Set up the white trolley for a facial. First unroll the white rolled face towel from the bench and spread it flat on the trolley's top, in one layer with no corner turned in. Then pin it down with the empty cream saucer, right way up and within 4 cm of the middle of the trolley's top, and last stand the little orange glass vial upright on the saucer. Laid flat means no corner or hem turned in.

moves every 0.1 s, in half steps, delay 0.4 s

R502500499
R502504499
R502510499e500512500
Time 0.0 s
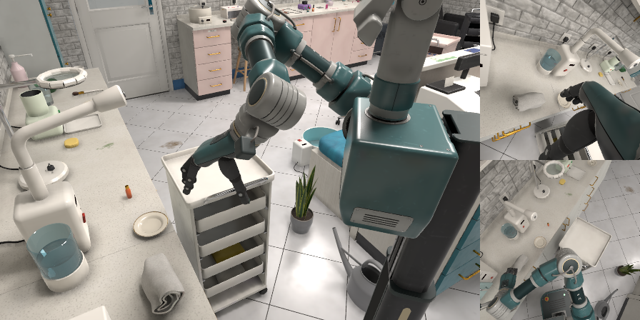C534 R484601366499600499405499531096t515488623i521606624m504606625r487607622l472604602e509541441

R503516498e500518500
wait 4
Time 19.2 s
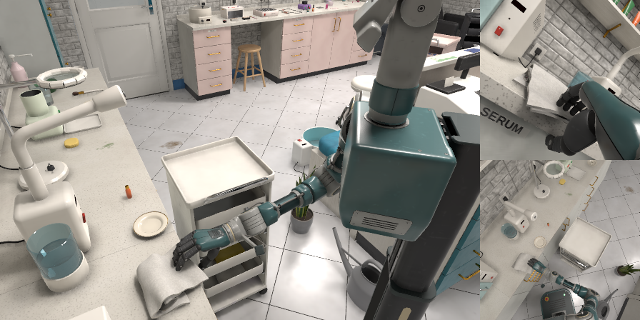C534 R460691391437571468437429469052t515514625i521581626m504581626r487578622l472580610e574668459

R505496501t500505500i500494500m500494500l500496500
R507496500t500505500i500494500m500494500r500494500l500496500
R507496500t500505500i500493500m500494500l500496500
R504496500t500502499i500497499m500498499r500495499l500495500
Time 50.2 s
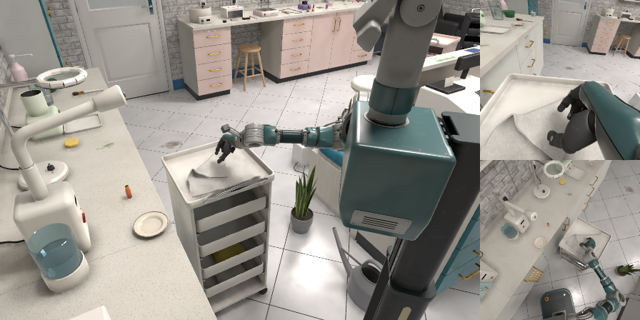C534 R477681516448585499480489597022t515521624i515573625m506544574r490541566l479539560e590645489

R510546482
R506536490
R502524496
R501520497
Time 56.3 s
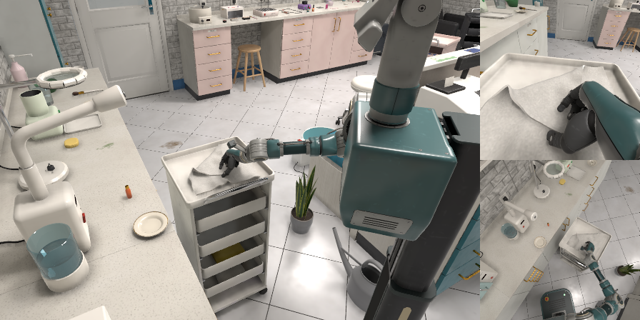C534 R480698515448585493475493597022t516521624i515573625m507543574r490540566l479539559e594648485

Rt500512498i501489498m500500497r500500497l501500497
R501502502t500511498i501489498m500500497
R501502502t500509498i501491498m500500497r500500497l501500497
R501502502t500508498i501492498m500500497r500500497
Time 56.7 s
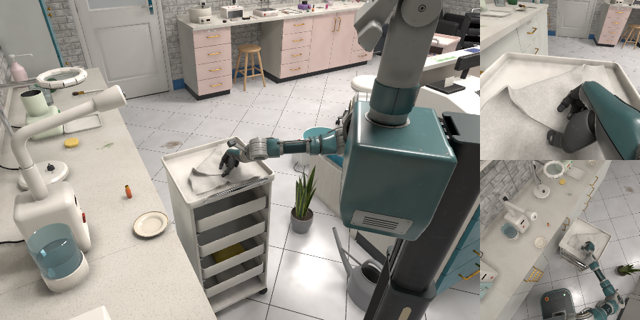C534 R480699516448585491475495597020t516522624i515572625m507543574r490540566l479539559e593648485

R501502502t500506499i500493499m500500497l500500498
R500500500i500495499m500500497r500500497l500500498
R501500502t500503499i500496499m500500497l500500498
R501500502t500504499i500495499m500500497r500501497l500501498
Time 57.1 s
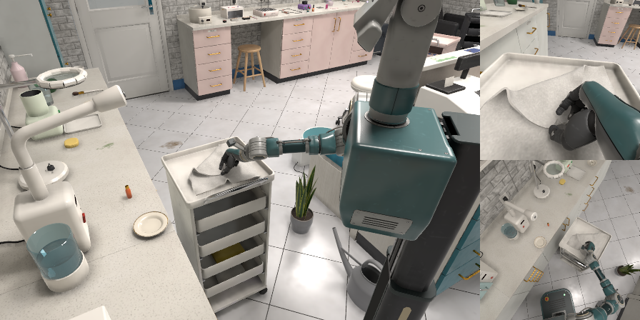C534 R480699517448585491475495597007t516531623i516563624m507543571r490540563l479539556e593648486

R499500503m500500497l500501498
R499500503m500501498
R499500503t500503500m500501498r499501499l500501499e497494507
Ri501497500m500501499r499501499e497492507
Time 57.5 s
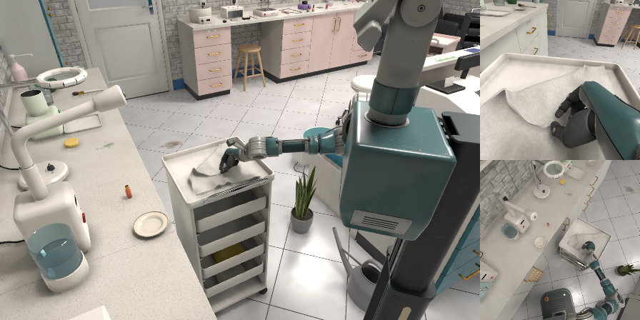C534 R480699518448585491475495597000t516536622i517558623m507543567r490540559l479539554e593647486

R500498500t500504500m500501499l500501499
R500496500r500501499l500501499
R500494500t499505499i500496499
R502494499r500502499
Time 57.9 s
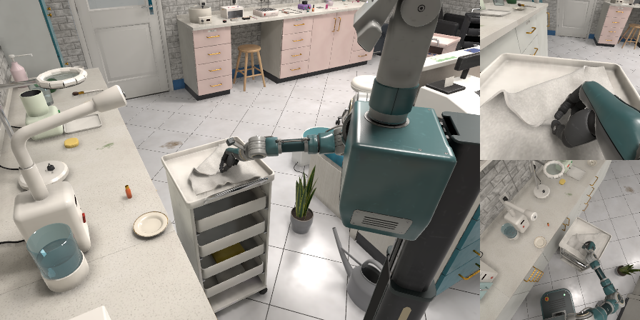C534 R479699518448585491475495597000t516538622i517555623m507544564r490541557l479540552e592647487

R501492497t500505499i500496499
R501490497i500496499
R500482500t500504499
R499474503i501495499
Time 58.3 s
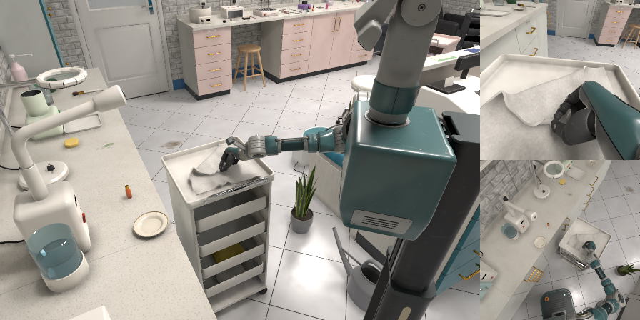C534 R479698519448585491475495597000t516541622i517553623m507545563r490542556l478542551e592646487

R499466505t500505498
R500466507i501494498
R500470507t501506498
R499474503
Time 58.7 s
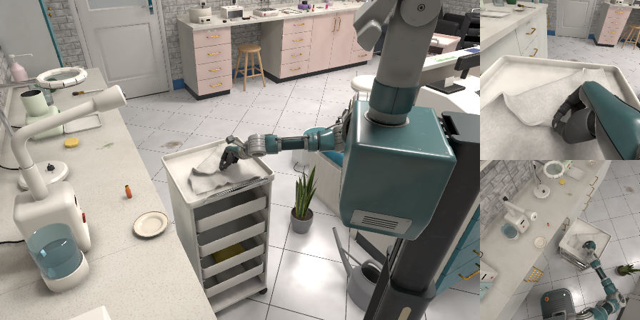C534 R479697519448585491475495597000t516542622i517552623m507545563r490543556l478542551e592645488

R500484500
hold
Rt500499502i500500502m499499512r500497510l501497509
hold
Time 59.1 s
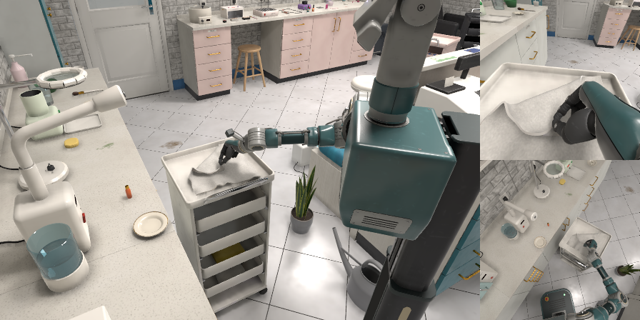C534 R479690521448585491475495597000t515541622i517552624m507545563r490543556l478542551e593642491

Rt500500502i500498501
R501498495t500497500i500503499r500500502l500500502
R499506482503502501500t500491500i498512500r500500501l500500501
R496514470503504501500t500500499i500503500
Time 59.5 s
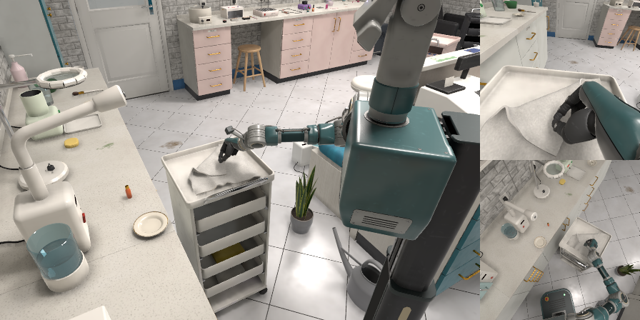C534 R479689521448585491475495597000t515541623i517553625m507544565r490542557l478541552e593642491

R494522466503504501500t500496500i499505500
R495522473504504500500t500498500
R499522482t500491500i499508499
R501520490t500487500i499513500
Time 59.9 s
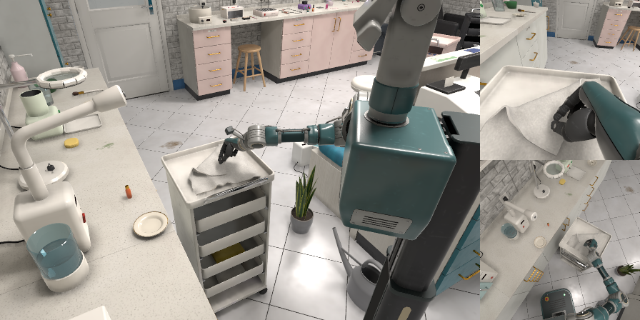C534 R479689520448585492476495597000t515537624i516555625m506544575r490540565l479539559e592642490

R502520496t500487500i499514500e499504498
R502520499
R500518500
R501516497t500498500
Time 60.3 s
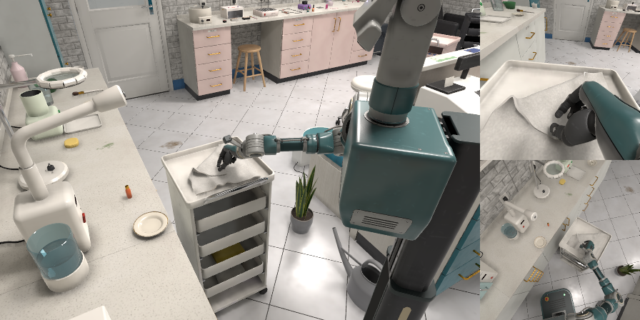C534 R477694515448585495478493597007t515531624i516562625m506544575r490540566l479539560e591649485

R501510497
Rt500502500i500498500
Rt500506500i501496500m500500499l500501499
R501504497503500501500t500512498i501490498m500500497r500500497l501501498
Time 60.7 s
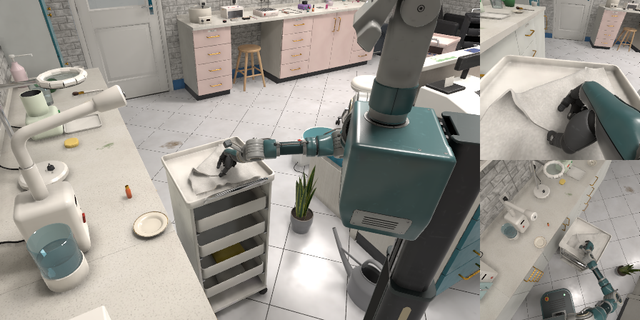C534 R478698515448585495478493597023t515520624i515574625m506544575r490540566l479539560e591649485

Rt501517496i502484496l501500497
R501504497t500516496i501484496m500500497r500500497l501500497
R502502499502502499500t500513497m500500497r500500497
R502502499504500500500i501491498m500500497r500500497l501500497
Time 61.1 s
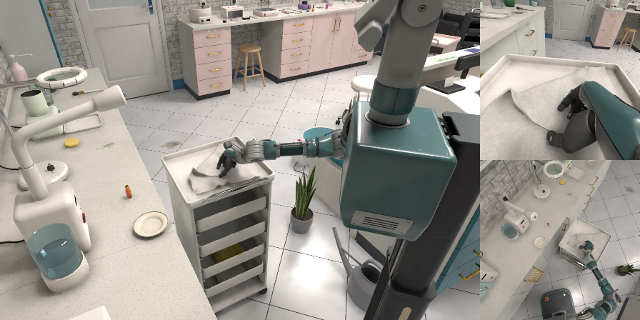C534 R477699515448585495478492597022t516521624i515573625m506544575r490540566l479539560e591650484

R501502497504500500500t500510497i501490498m500500497r500500497
R501502497504500500500t500511497i501490498m500500497r500500497l500500498
Ri501489498m500500497r500501497l500500498
Rt500512497i501489497m500500497
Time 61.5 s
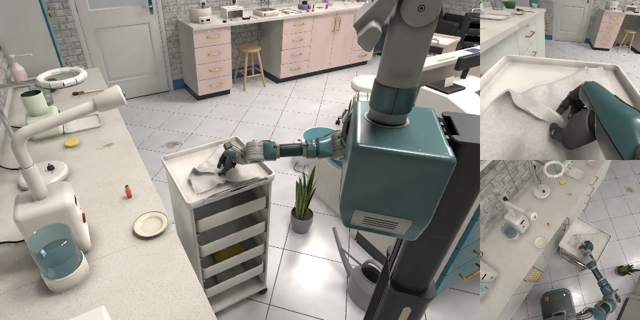C534 R477699515447585497479490597005t516533623i516563623m506544570r490540562l479539556e591651483

Rt500513496i501488496m500500497r500501498l500501498
Rt500512497i501489497
Rt500510497i501491497m500501498r499501498
R502502499i501492498l500501499
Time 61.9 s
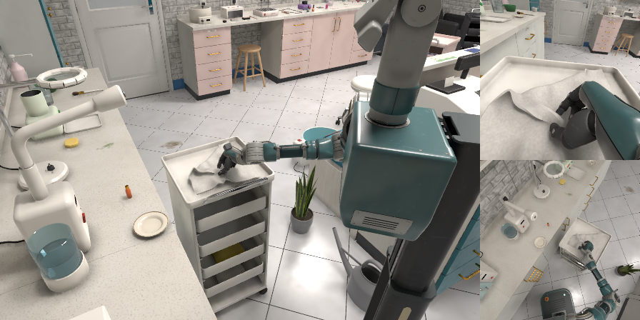C534 R477699516447585499478488597005t516533623i516562624m506544566r490540559l479539553e590651483

R502498499r500501499
R503496501t500509498r500502499l500501499
R503494501
R502494499l500501500
R501494497
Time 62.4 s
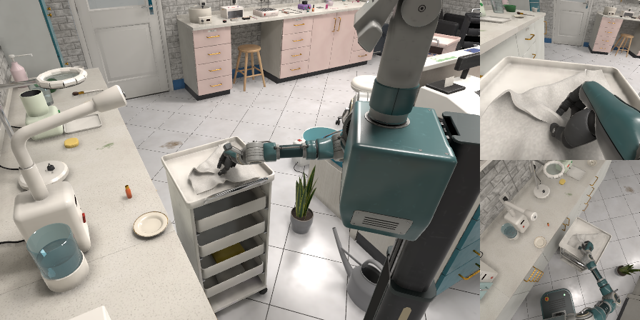C534 R477698516447585499478488597005t516533623i516562624m506545563r490542556l478541551e590651483

R501494497t501509497
R502494499i501492498
R502494499
R502490499t501507498
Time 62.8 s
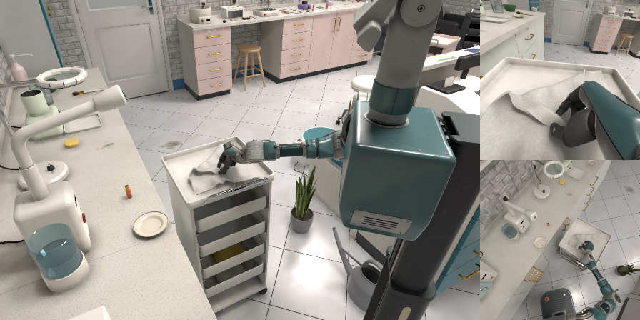C534 R477697516447585499478488597003t515535623i516561624m506545563r490543556l478542551e591650484

R500478500
R499466505
R499462505i501494498
R499466505e500480519
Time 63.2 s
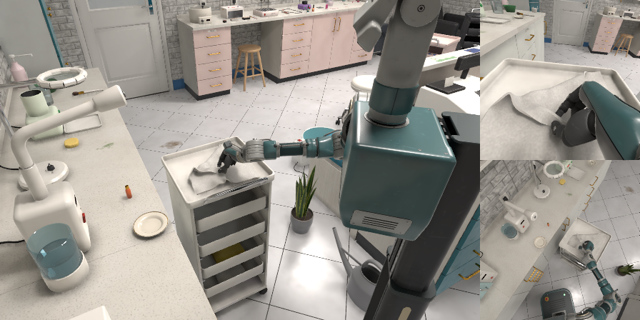C534 R477697516447585499478488597000t515538622i516558624m506545563r490543556l478542551e591650484

R499476503
hold
hold
hold
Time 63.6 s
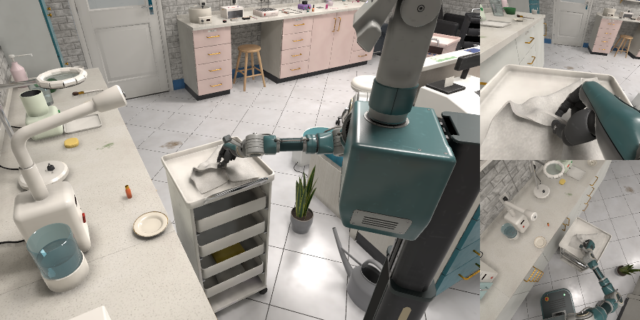C534 R477690518447585499478488597000t516539622i516558624m506545563r490543556l478542551e591647487

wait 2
R502514492
R504530488
R505538485
R503532486
R503518489t500502500i500497499m500500502r500499502l500499501
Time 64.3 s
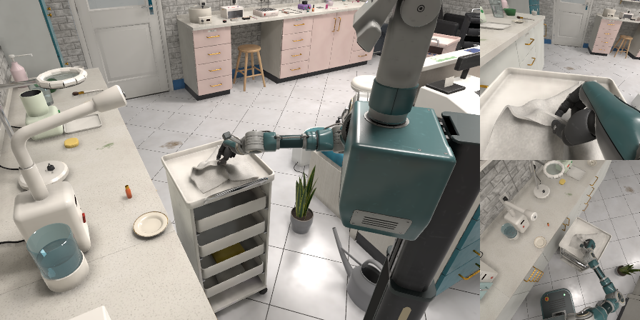C534 R477689518447585499478488597000t516539622i516558624m506545563r490543556l478542551e591647487

Rt500494501i500503501m500500504r500497506l501498505
R501498495505498501500t500487502i499510502m500498508r500497509l501497506
R500498493511494503500t500490502i499507502m500499509l501498507
R500496493514492503500t500488501i499510501
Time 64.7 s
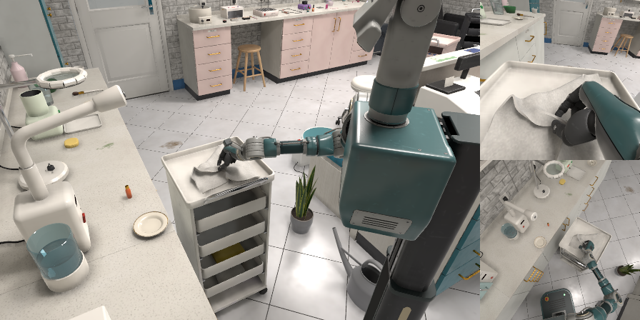C534 R477695516447585499478488597000t516539622i516558624m506545563r490543556l478542551e591649485

R500496493514492503500t500497501i500502500m500501504r500500502l500500502
R500496493514492503500t500493500i500506500l500500501
R500496493513494502500t500491500i500508500m500500501r500500501
R500496496508496502500
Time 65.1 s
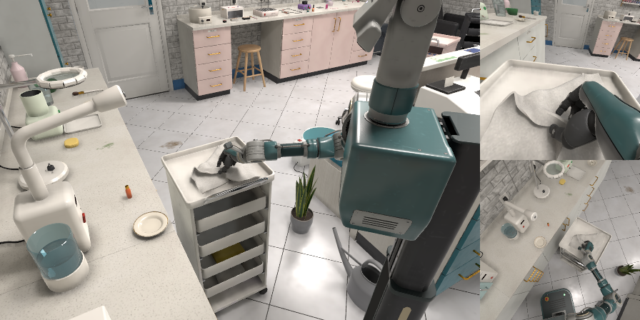C534 R477696515447584501476483596011t515529624i515566626m506543571r490540564l479539558e592651483

hold
R501498497
hold
hold
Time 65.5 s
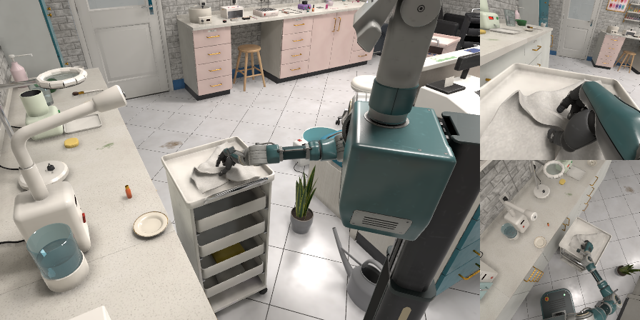C534 R477695514445583506471474592024t515520625i515574626m506544574r490540566l478539559e593651482

hold
R498500497507496500500
R492500495514492501500e500500500
R490500492517490501500
R490498494516488504500
R490500492516488504500
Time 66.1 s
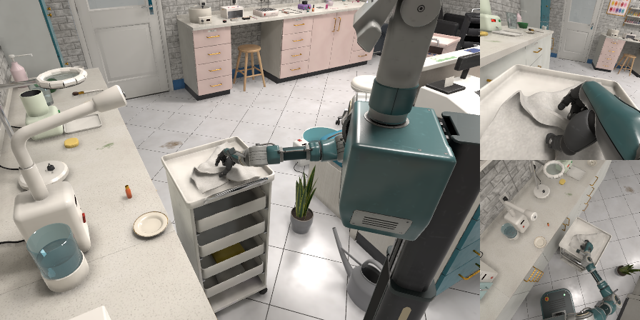C534 R477695514445583506471474592029t515516624i515577626m506544574r490540566l478539559e593652482

R490500494515490502500
R488498503510494501500
R486498511t500501500i500499500
R486500515
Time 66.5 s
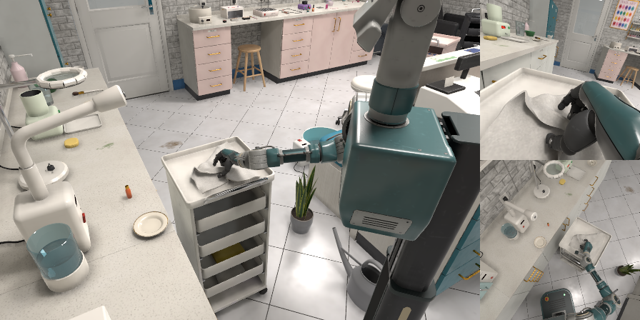C534 R475695513443582511465464587029t515516624i515577626m506544574r490540566l478539559e593652481

R487500513t500503500i500497500
R492494510t500505499i500495499
R495490503t500502500i500497500
R500484500i500498500
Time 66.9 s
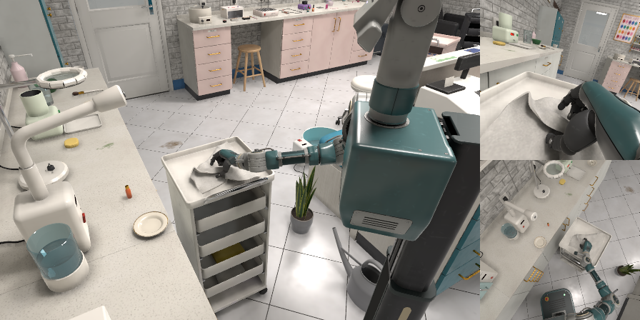C534 R472695514442580514461458582029t515516624i515577626m506544574r490540566l478539559e592653480

R502482496t500504499i500494499m500500499r500500499l501500499
R502480496t500504500i500496500m500500501r500500501l501500500
R501482495m500500501r500500501
Ri500499500m500500501r500500501
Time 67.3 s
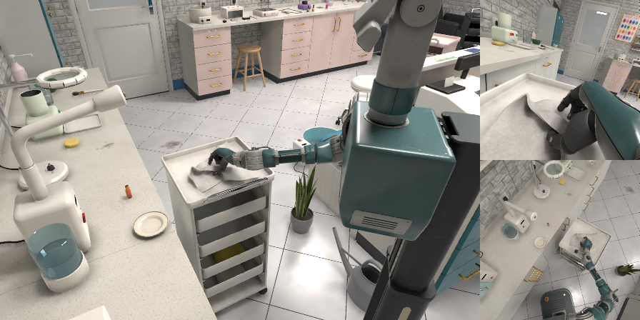C534 R470695517442580514461458582023t516520624i515573625m506544574r490540566l478539559e589653481

R502494496t500506499i501493498m500500498r500500498l500501499
Rt500499500i500499500m500500499r500500499l500501500
Rt500503500i500496500
Rt499498501i499504501m500500501r500500501l500500501
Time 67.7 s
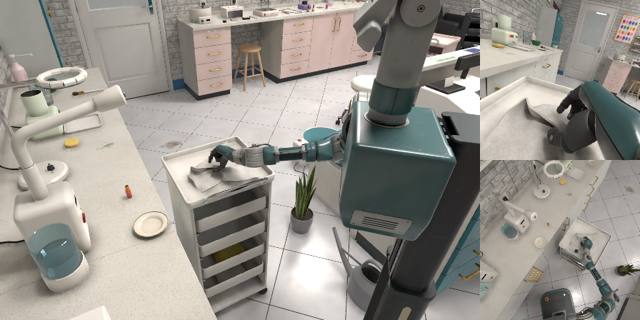C534 R470691516442580514462458582018t516523624i515569625m506543574r490540566l479539559e590652482

hold
hold
hold
hold
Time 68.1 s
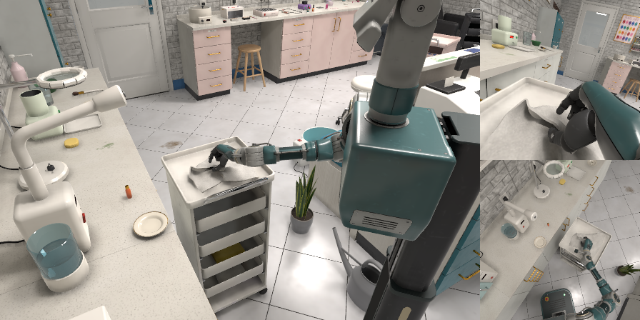C534 R470691516442580514462458582014t516525624i516566625m506543573r490540566l479540559e590651483

R497498502t500502500i500499500
R494500506t500504500i500497500
R492500507t500504499
R495500503t501508498i501493498m500500498r500500498l500500498e494494506
R498498501t500501500i500499500m499500500r500501500l500499500
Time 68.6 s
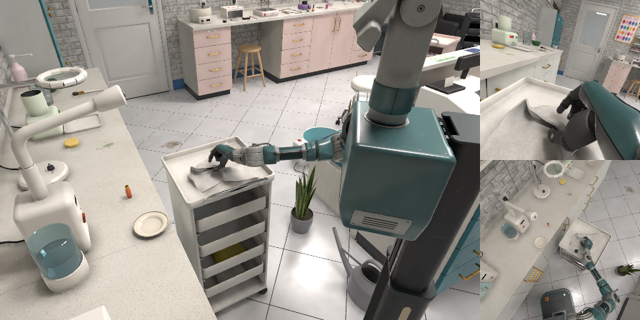C534 R470691516442580514462458582017t515524625i515569625m506543574r490540566l479539560e590651483

Rt500504499i500496499m500500499r500500499l500500499
Rt500506499i500494499m500500497r500500497l500500498
R501498497t499500501i499500501m500500501r500500501l500500501
Rt500498501i500502501
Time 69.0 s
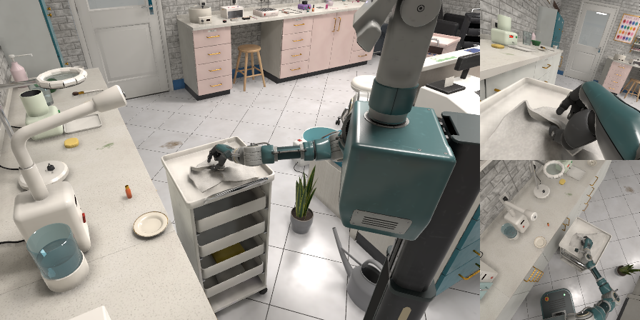C534 R469691518442580514462458582008t516530623i516564624m506543573r490540565l479539559e589651483

Rt500502500i500498500m500500502r500500501l501500501
Rt500501500i500498500m500501501r500500501l501500500
Rt500505499i500494499m500500499r500500499l500500499
Rt500501501i500498501m500500501r500500501l500500501
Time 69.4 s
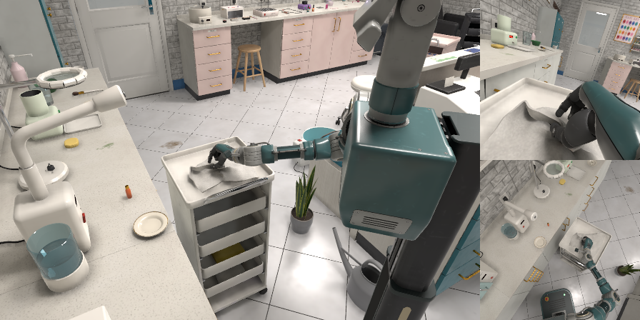C534 R469691518442580514462458582007t515531624i515564625m506543573r490540565l478539559e588651484

R501498495t500502500i500498500m499500500r499500500l500501500
R503498493t500499501m500500501r500500501l500500501
R503498493t500501500i500498500
Rt500505499i501495499m500500499r500500499l500500499
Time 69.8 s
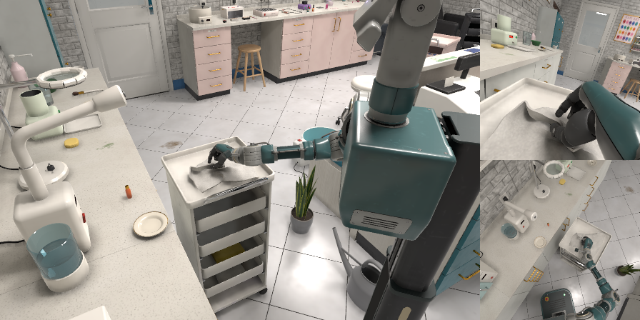C534 R469691518442580514462458582001t515535624i516559625m506543573r490540566l479539559e588651484

Rt500502500i500499500m500501500r500500499l501500500
Rt500503499i500498499
R502500496t500505498i500495498m500500499r500500499l500500499
Rt501510497i502490497m500500497r500500497l500500497
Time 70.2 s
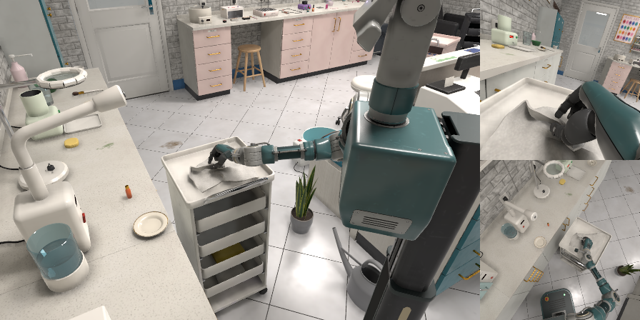C534 R469691517442580514462458582001t515535624i516558625m506543574r490540566l478539560e589651483

hold
Rm500500497r500500497l501501497
R501496497t500509497i501492497m500500497r500500497
Ri501491497m500500497l501501498
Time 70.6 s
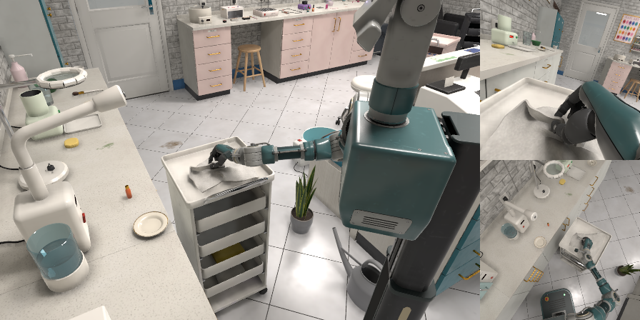C534 R469691517442580514462458582000t516539623i516555624m506544573r490540565l479539558e589651483

R501494497m500500497r500500497l500500498
R502492499m500500497l500500498
R497478502t500510497m500500497r500501497l500500498
R493466504m500500497l500501498
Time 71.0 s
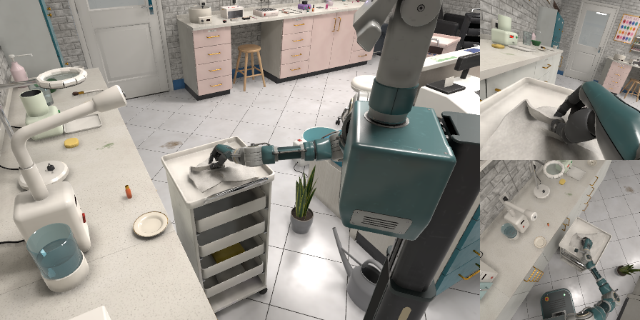C534 R469691517442580514462458582000t516539624i517554625m506544569r490540561l479540555e589651483

R490460506m500500497r500501498l500501498
R491466505r500501498
R494478501m500501498l500501499
Ri502490497r499501499
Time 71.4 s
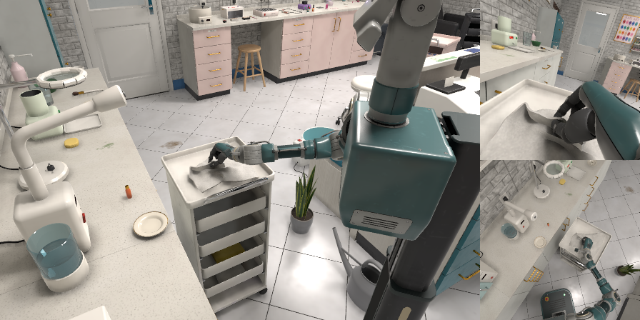C534 R469688517442580514462458582000t516539624i516554625m506544566r490541558l479540553e589650484

Rr499502499
hold
Rt500511496i501490496
hold
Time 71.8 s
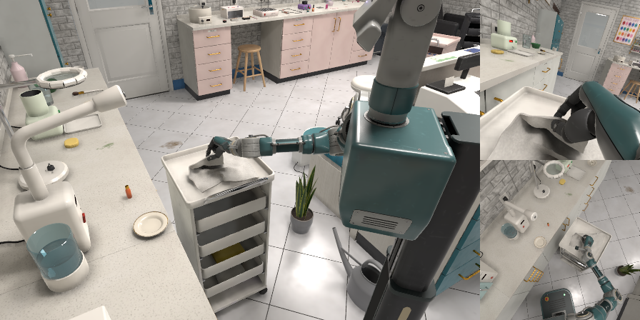C534 R467683519442580514462458582000t516539624i517554625m506545563r490542556l478542551e587648487

hold
hold
Re502500508
R503496498e503506512
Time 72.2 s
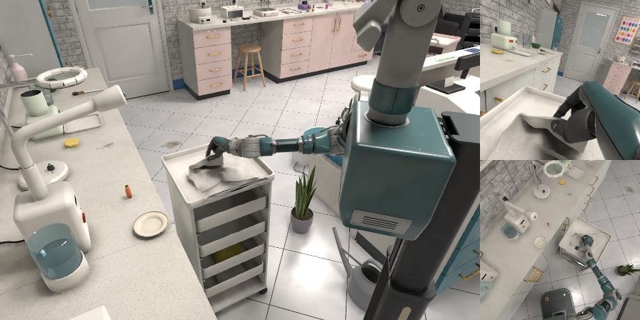C534 R467683519442580514462458582000t516539624i517553625m506545563r490543556l478542551e587648487

Re504512514
Re502516515
Re500516516
Re500520516
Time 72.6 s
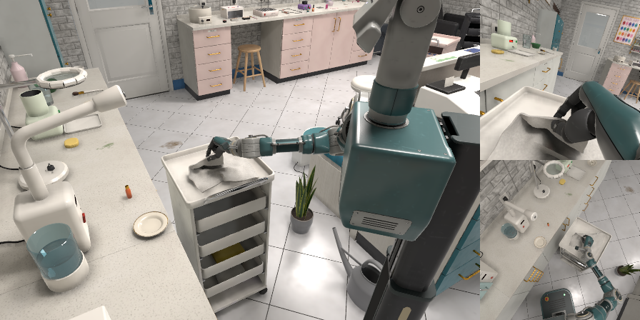C534 R467683518442580514462458582000t515539624i516553625m506545563r490543556l478542551e588648488

Re500520516
R501498497e500522516
R501498497502498499500e500522516
Re500522516
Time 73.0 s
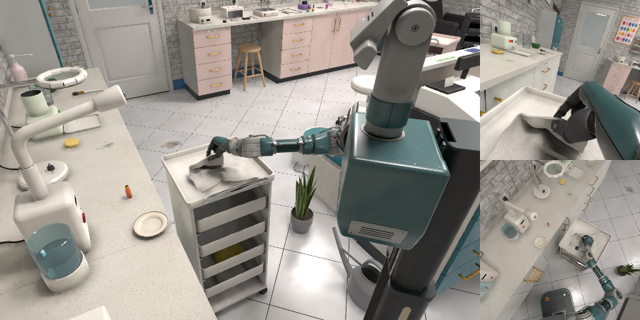C534 R467683519442580514462458582000t515539624i516553625m506545563r490543556l478542551e588652491

R502498496e499520514
Re500516512
Re501514509
R501500497e500512507
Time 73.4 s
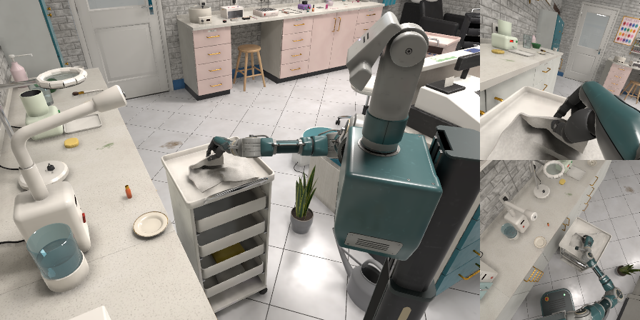C534 R467683519442580514461458582000t515539624i516553625m506545563r490543556l478542551e588656493

Re499508505
hold
hold
hold
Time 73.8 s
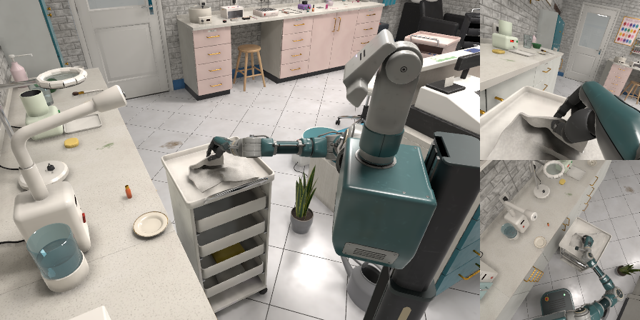C534 R467683519442580514461458582000t515539624i516553625m506545563r490543556l478542551e588659495

hold
R491494505502492499500
R480486514505482497500
R470478525507474496500
R465478528508468493500
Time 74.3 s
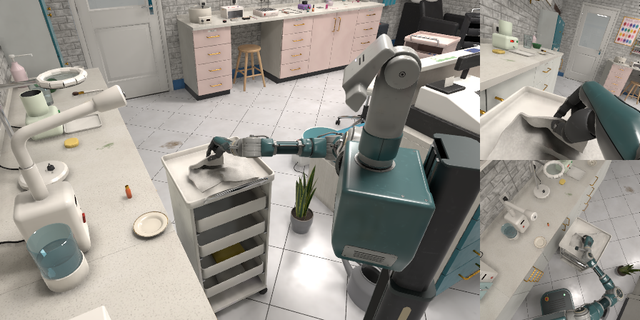C534 R467683519442580514461458582000t515539624i516553625m506545563r490543556l478542551e588660496

R461478528508464493500
R458480527509462495500
R456486524510462497500
R455490522510464497500
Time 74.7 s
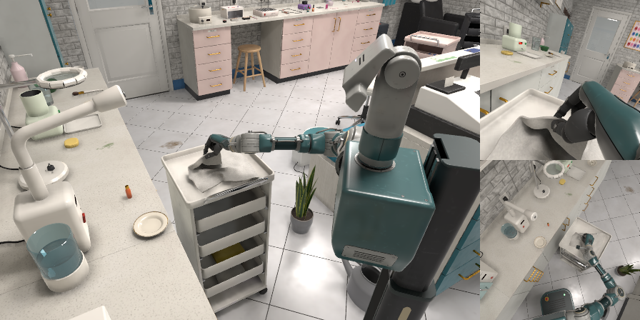C534 R462680522443581509450456575000t515539624i516553625m506545563r490543556l478542551e585654500

R457494518510468497500
R462496518508472498500
R465500516508474498500
R463502513508474498500
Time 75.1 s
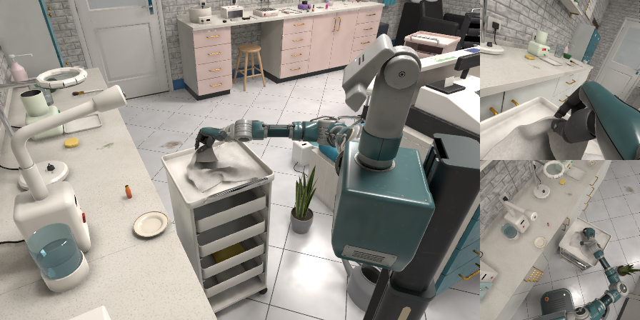C534 R454678527445584500432456558000t515539624i516553625m506545563r490543556l478542551e580646504

R460506507511472498500
R455514503511470498500e423550469
R451522504512468497500
R457536498510470497500
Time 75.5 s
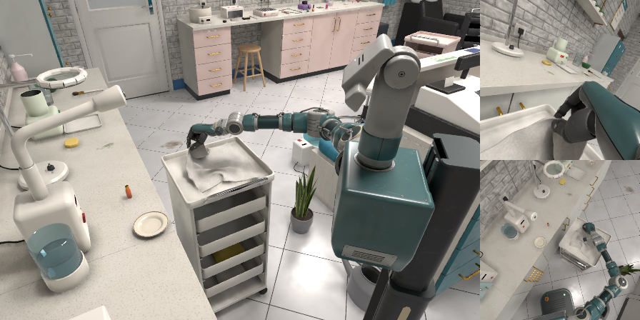C534 R446678531448585493420455540000t515539624i516553625m506545563r490543556l478542551e571639506

R465540493509476499500
R479542489507484500500
R488536488504492500500
R495522491
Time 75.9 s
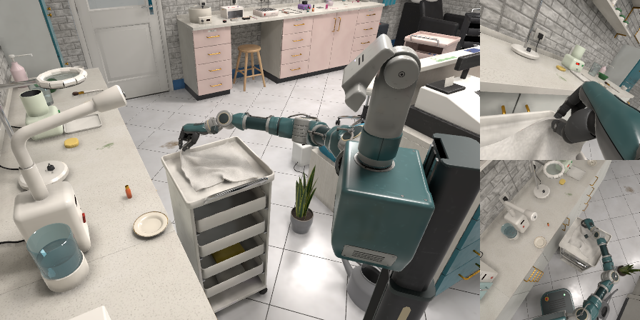C534 R437682533453587488413456520000t515540624i516553625m506545563r490543556l478542551e556646501

hold
hold
hold
hold
